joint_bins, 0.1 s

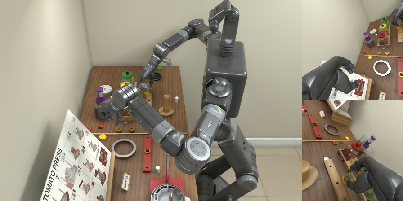R joints 61 69 -77 126 63 -49 18, 377 -198 128, 0 0 -100, 73 69 0, 23, tips 16 27 124, 23 65 125, 5 65 125, -10 41 59, -21 40 54. L joints 89 79 -68 111 99 -73 -1, 417 330 334, 0 0 -100, -82 57 0, 26, tips 14 -26 124, 24 -67 125, 6 -67 125, -10 -40 66, -22 -39 60. Torso joints 386. Base. Camera 111 1220 1191, 13 -77 -63, -99 -17 0

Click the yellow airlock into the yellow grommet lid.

137 122 133 120 140 119 123 21 128 128 128 128 128 128 128 128 128 128 128 128 128 128 127 128 128 128 128 128 128 128 70 128 128 128 128 128 128 128 128 128 128 128 128 128 128 128 128 128 128 128
